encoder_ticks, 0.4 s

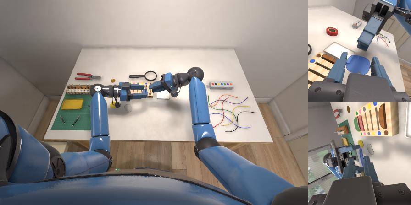R joints -13 24 87 57 -93 24, 545 87 940, -6 85 -52, 2 -52 -85, 22. L joints 18 6 99 75 -92 -66, 528 137 923, 33 -91 -26, -91 -38 15, 55. Torso joints 627. Camera 98 11 1538, 52 8 -85, 16 -99 0
1896,2322,3043,2701,984,2321,22,2256,2121,3169,2902,1000,1297,55,627

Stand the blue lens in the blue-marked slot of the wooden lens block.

1890,2322,3037,2699,992,2320,22,2257,2124,3165,2906,1000,1296,53,627
